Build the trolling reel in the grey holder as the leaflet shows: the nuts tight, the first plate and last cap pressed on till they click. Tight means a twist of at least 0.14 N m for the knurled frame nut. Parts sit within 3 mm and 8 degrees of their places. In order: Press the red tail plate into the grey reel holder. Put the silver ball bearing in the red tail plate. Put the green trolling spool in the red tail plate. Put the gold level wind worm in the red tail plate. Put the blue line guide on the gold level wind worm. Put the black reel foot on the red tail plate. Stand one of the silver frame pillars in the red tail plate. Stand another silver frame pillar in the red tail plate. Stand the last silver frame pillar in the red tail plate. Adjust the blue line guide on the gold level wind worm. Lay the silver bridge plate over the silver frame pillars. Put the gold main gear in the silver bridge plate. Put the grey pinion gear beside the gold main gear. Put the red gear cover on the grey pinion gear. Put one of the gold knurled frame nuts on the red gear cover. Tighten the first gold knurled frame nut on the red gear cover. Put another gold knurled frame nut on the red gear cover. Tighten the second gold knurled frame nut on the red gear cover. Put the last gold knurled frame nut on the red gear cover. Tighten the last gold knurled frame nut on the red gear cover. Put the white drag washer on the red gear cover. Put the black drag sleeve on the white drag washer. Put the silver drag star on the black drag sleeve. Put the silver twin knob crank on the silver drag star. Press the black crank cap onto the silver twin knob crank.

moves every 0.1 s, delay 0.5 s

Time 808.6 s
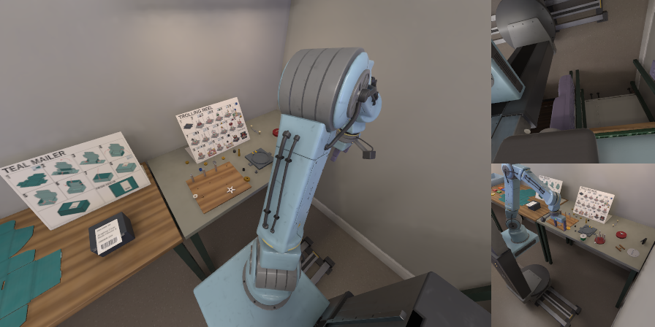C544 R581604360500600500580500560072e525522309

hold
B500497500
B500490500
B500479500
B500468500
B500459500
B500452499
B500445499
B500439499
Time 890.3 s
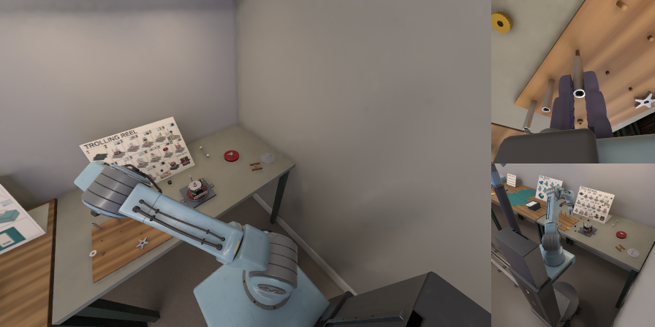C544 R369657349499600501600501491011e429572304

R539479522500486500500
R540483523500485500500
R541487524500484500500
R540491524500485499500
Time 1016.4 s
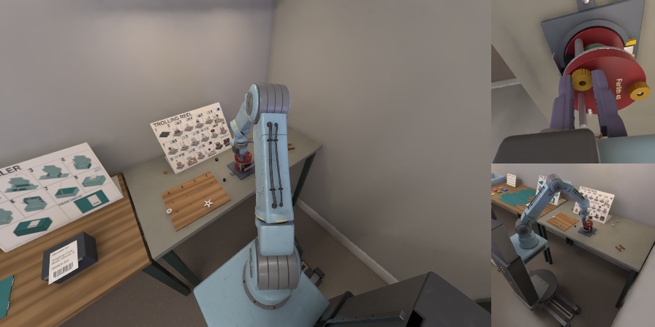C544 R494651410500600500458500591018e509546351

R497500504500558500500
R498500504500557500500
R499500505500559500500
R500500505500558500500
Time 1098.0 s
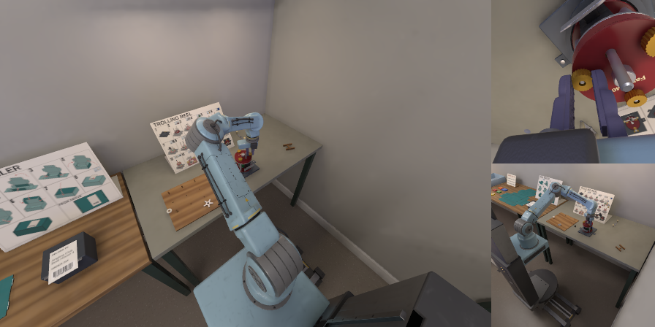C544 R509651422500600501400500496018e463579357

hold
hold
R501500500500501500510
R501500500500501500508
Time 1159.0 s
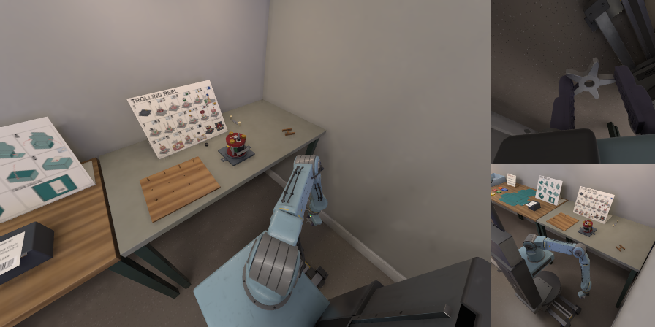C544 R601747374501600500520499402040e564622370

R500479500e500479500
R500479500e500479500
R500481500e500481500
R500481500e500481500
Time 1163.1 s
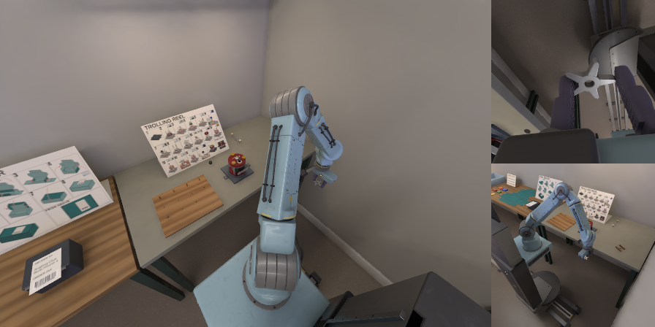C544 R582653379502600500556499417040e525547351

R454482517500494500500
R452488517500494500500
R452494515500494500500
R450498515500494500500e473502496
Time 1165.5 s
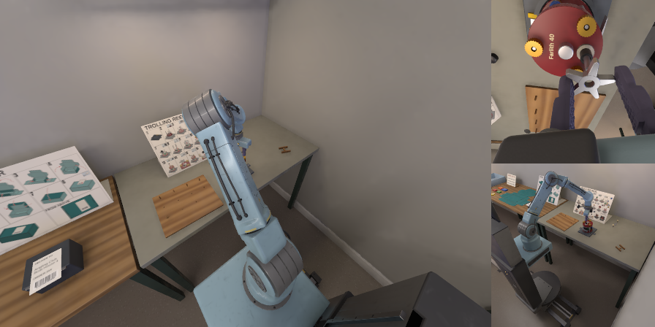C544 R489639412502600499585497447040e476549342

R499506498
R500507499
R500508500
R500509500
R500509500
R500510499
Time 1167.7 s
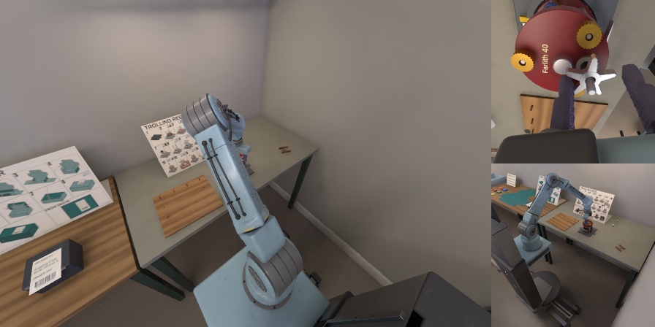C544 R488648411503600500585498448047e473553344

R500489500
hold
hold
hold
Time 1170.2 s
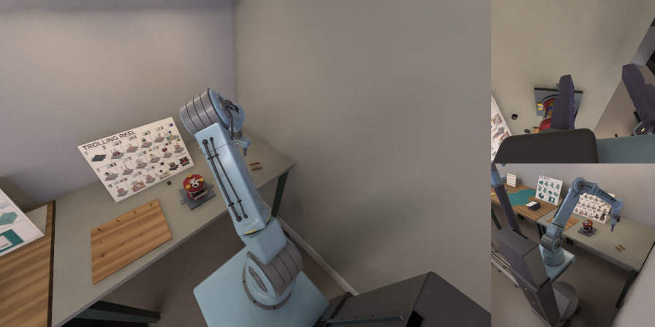C544 R488637411502600499585498448047e475548340

R490500506500499500500
R479500513501498500500
R468501520502496499500
R461501525503494499479
R457504528503493499500
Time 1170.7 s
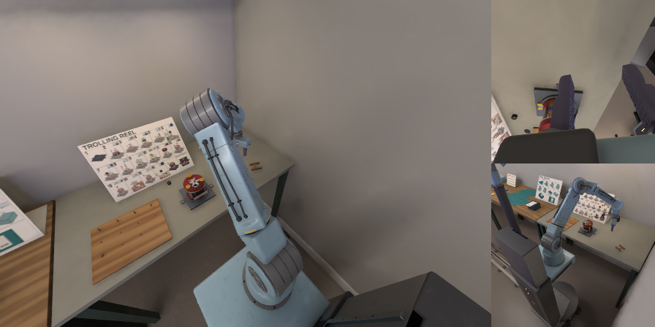C544 R488637411503600500585498448047e475548340

R456507528504492499500
R456511527504492499500
R458514526504492499500
R460519526504492499500
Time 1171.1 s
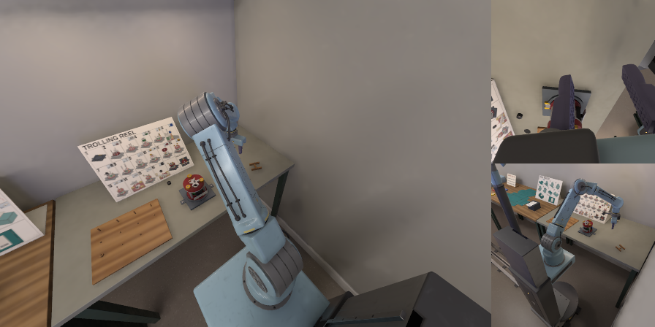C544 R478637418503600502587498451046e470554343

R462524525505491500500
R465529523505492500500
R468534521504493500500
R476538515503494500500
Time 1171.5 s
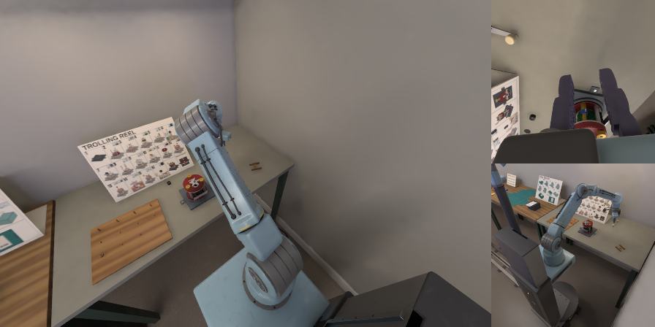C544 R459640430505600507592498462026e464567350

R484537511503495500500
R492528506502496500500
R497520503
R500509501501499501500
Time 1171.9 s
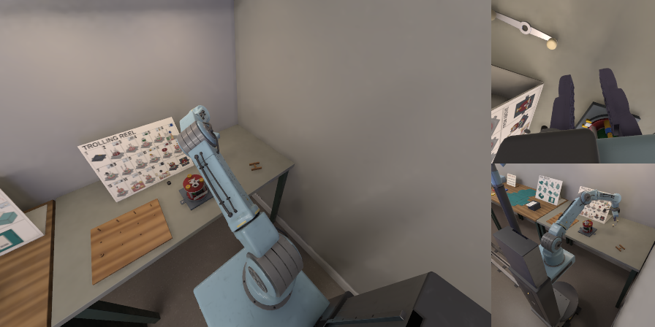C544 R443651441505599514596499473026e459585357

R500503500
hold
hold
hold
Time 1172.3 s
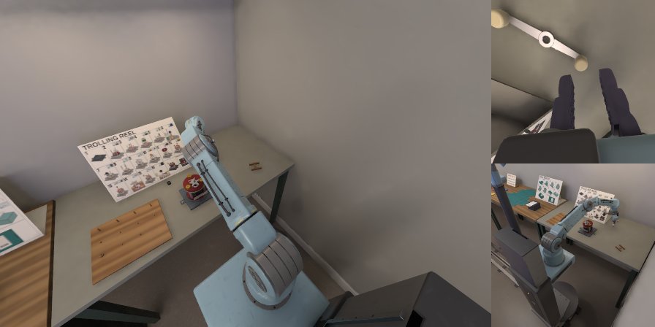C544 R437665444504598517598499480026e459596360

R500500500
hold
R499500499
hold
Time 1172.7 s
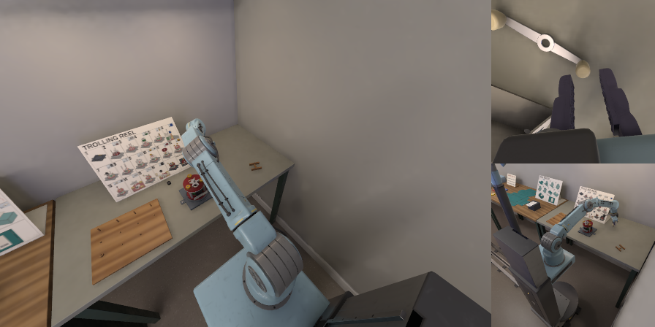C544 R437667445504598518598500481026e458595360

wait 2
R501505501
R502509501500501499500
R501512501
R500512500500500500500
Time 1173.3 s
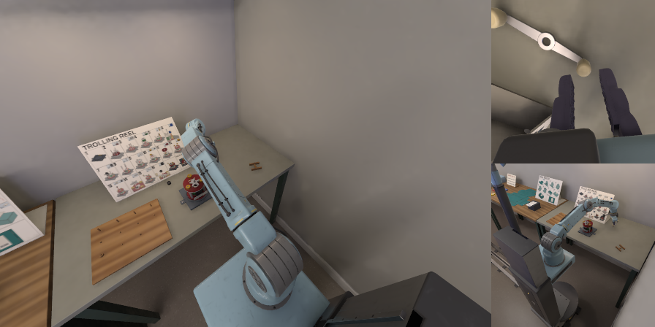C544 R436667444504598518598500481026e458595360

R500510500
R501506500
R501503500
R502501499
hold
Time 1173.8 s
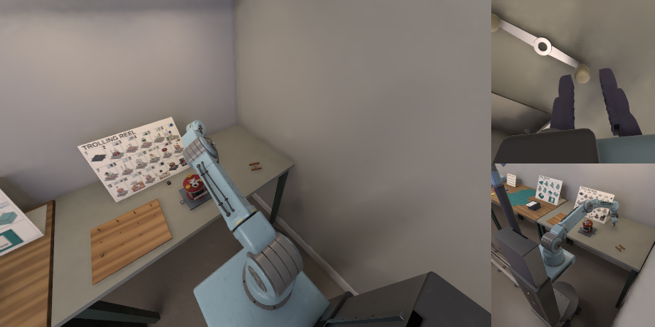C544 R437671445504598518598499480026e458598361

R500499500
hold
R500500500500500500475
R500500500
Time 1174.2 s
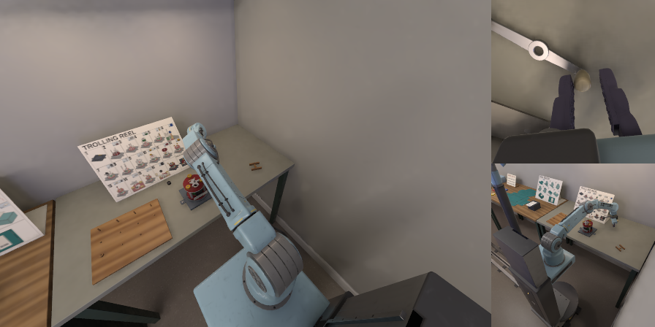C544 R437673445504598518598499480026e458599361

hold
hold
hold
hold
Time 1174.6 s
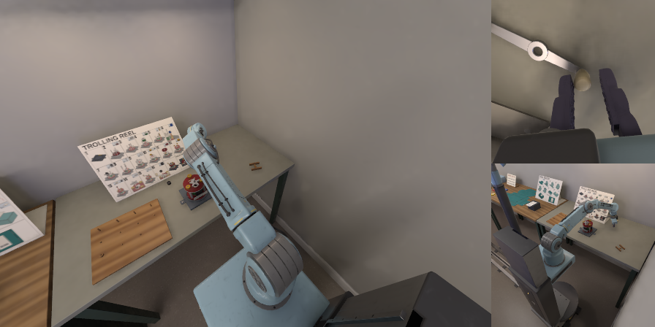C544 R437673445504598518598499480026e458598361

hold
hold
R500488500500499500500
R501474499500496500500
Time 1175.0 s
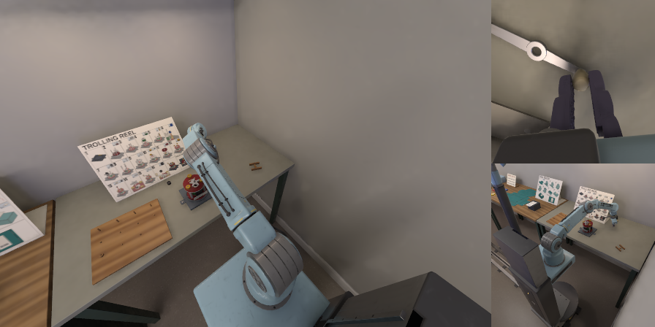C544 R437673445504598518598499480015e458599361

R504462495500491500500e501470491
R506456490500486500500
R507456484500483500500
R508459479500481500500
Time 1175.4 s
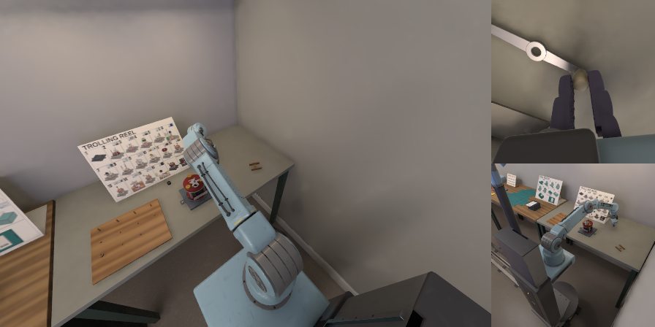C544 R438673445504598518598499480015e458597361

R508464474499480499500
R508469472499480499500
R508473471500479500500
R508476469500478500500
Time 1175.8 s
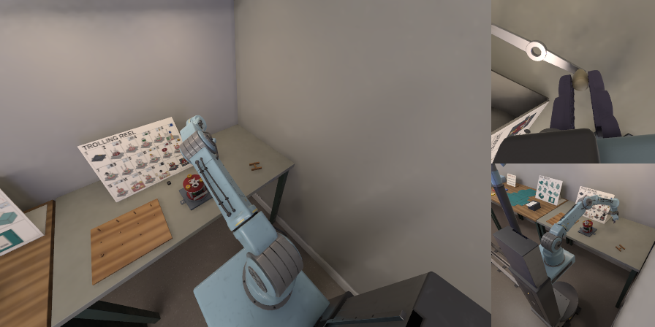C544 R439656442501598518600500496015e460581356

R508479467500478500500
R508482467499478499500
R507484466499477499500
R506487466500477500500
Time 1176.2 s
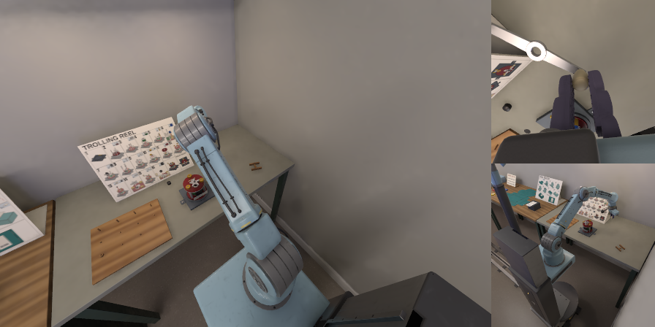C544 R443641430497598517597499526015e465561346

R505490466500479500500
R505491464500478500500
R504494464499479500500
R505496462499479500500
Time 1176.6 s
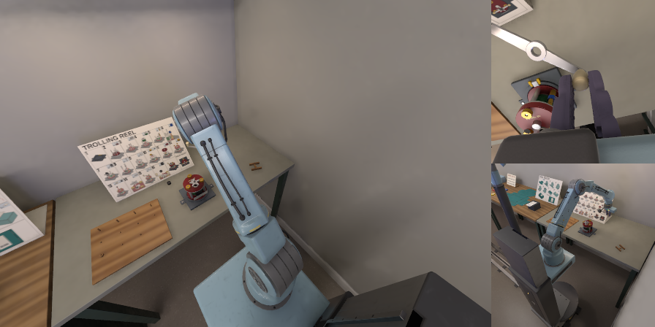C544 R446633416492599515583498556015e473547337

R504499461500480499500
R503502460500481499500
R502508462499483500500
R502513467499486500500
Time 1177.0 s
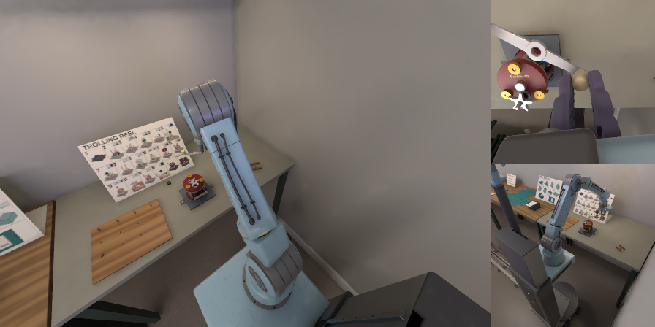C544 R448629401487599512559498580015e481537328

R501516478500490500500
R500514489500494500500e496501500
R500509497
R500503500
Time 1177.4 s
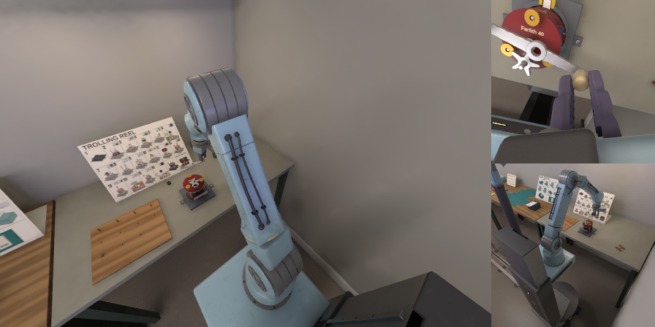C544 R449629384486599507533498594015e487531321

hold
hold
R500504500
R500508500500501500500
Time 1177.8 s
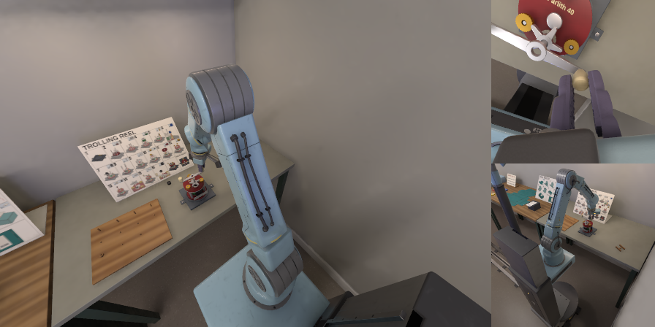C544 R450635375485599505520498598015e486531320

R500508500
R500505500
R501504499
R500505500
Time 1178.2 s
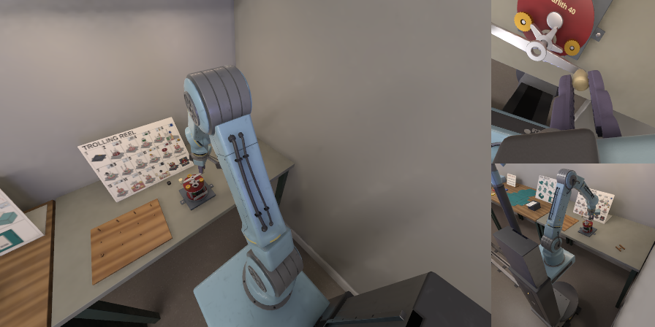C544 R450636376485599505520498598015e486531320

R499507500
R500508500
R500506500
R499504500
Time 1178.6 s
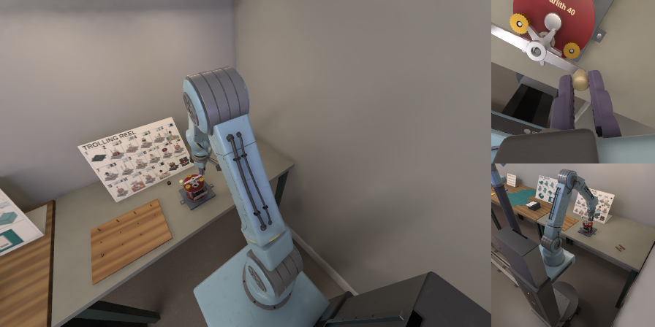C544 R450638376485599505521498598015e485532322

R499502500
hold
hold
R500500500500500500510
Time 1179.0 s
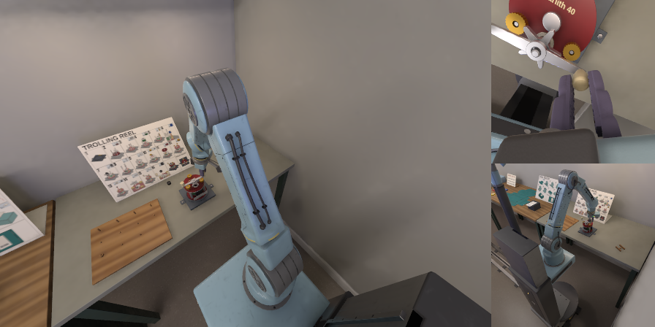C544 R450641375485599505521498598015e485533323

R500500500500500500506
hold
hold
hold
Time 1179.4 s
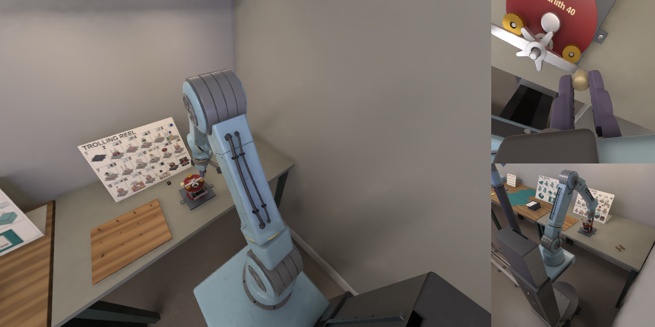C544 R450642375485599505521498598015e484533323

R499499499
R499497499
R500488499
R499478500
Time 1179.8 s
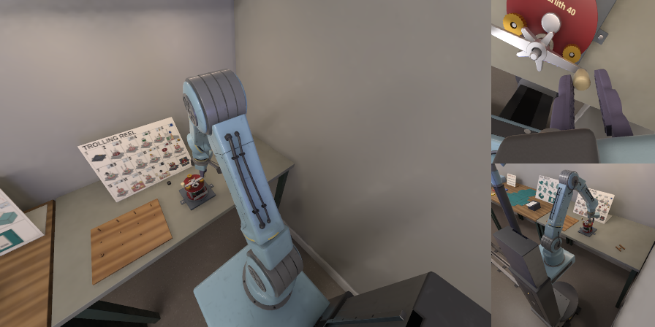C544 R450642375485599505521498598021e484533323

R490473502500501500500
R478475505499502499500
R463484509499502498500
R451494512499503497508
R445505514499504497500
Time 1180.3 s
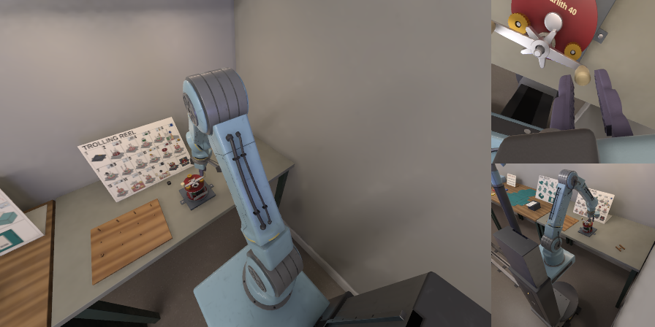C544 R450637375485599505521498598021e486531320

R446512514499504497500
R448519513499505497500
R449526512499505496500
R454533511499504497500
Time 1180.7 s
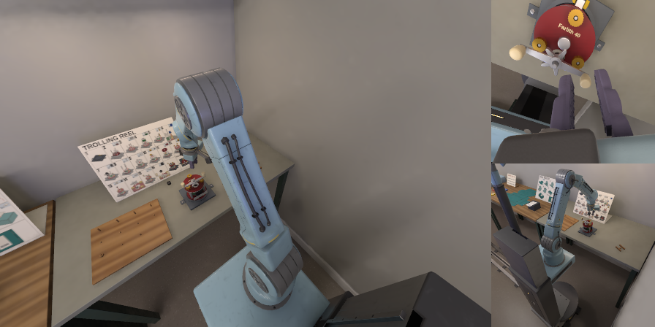C544 R435630379488599504525499597024e478534320

R459538510499504497500
R466544509499505497500
R471548507499504497500
R480547505499503498500
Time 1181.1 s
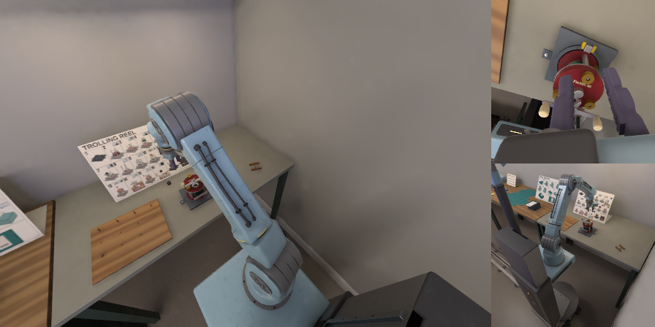C544 R412637385493600503531499595029e461548327

R487545504499503499500
R494534502500502499500
R498522501e492515500
R500511500500501500500
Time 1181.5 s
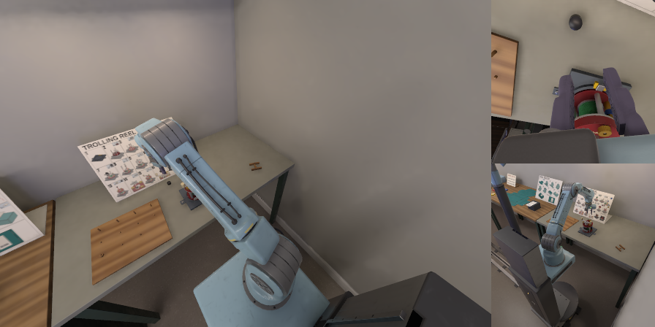C544 R397655389498600501537499593029e447568334

hold
hold
hold
R499504500
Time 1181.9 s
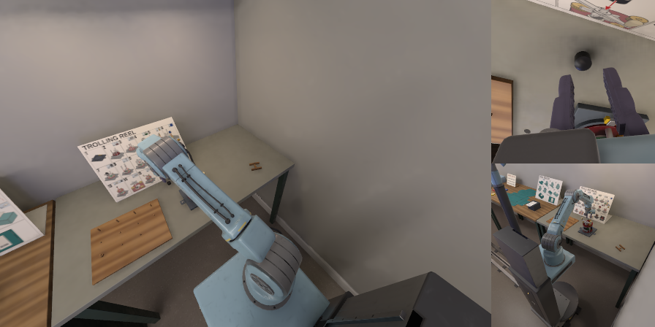C544 R393670390501600501539499592029e441580336

R500507500
R500510500
R500510500
R500509500
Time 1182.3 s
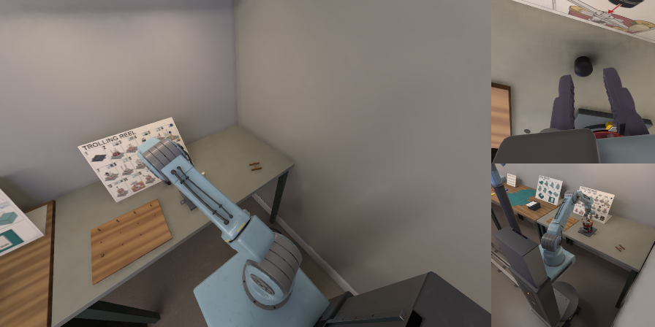C544 R393671390500600501540499592029e441581336

R500506500
R501503501
R501501502
hold
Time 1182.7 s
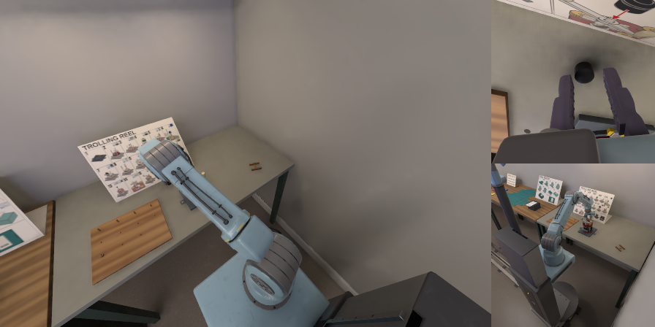C544 R393675390500600501540499592029e440583337

hold
R500499500500500500483
hold
hold
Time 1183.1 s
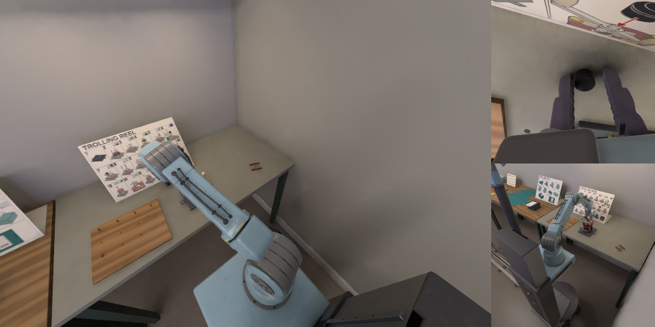C544 R393677390500600501540499592029e440584338

hold
hold
hold
R500500500500500500490
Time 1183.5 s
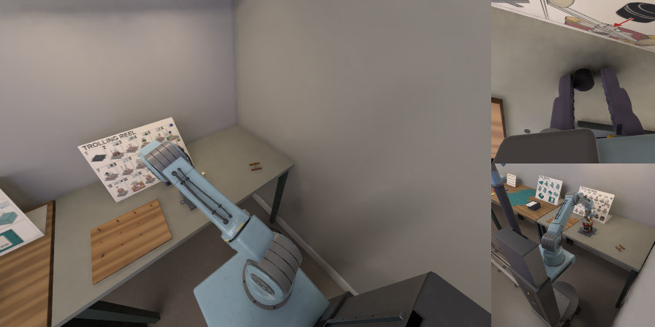C544 R393677390500600501540499592020e440584338

hold
hold
hold
hold
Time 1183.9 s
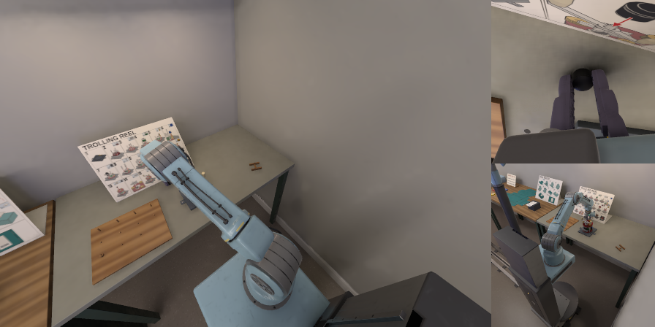C544 R393677390500600501540499592019e440584338

R500488500
R501474500
R505459498500502500500
R509451495500504500500
R516450492500504500500
